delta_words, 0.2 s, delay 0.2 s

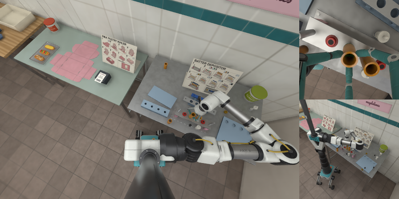R 351 940 231, 1 100 1, 89 -1 -46, 29, tips 0 -21 198, 19 11 199, -18 10 199. Base. Head 0 69. Camera 1094, -1 93 36, 100 1 0

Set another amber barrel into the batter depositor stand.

R right 1 down 3 tipaway 0 close 15t500512496i482489493m519491494
